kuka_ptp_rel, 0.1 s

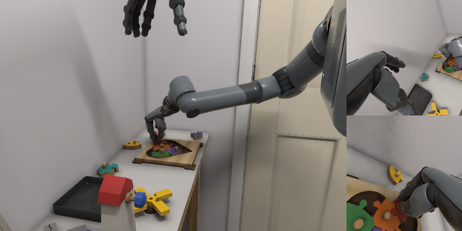R joints 24 51 -45 102 15 -67 64, 607 -268 45, 2 -10 -99, 98 -21 4, 1, tips 17 36 124, 24 52 125, 6 56 125, -13 42 56. L joints 103 63 -66 114 -94 81 -118, 450 -2 402, 0 0 -100, -96 26 0, 96, tips 17 13 122, 29 -106 123, 6 -107 125, -18 -107 121. Torso joints 681. Base. Camera 181 509 376, 41 -87 -27, -91 -42 1

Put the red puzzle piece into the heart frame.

R: PTP_REL {A1 -1.15, A2 0.25, A3 0.89, A4 0.12, A5 0.00, A6 1.96, A7 0.77}
R: GRIP(0.0)
L: PTP_REL {A1 -0.04, A2 0.05, A3 0.01, A4 0.01, A5 0.01, A6 -0.03, A7 -0.04}
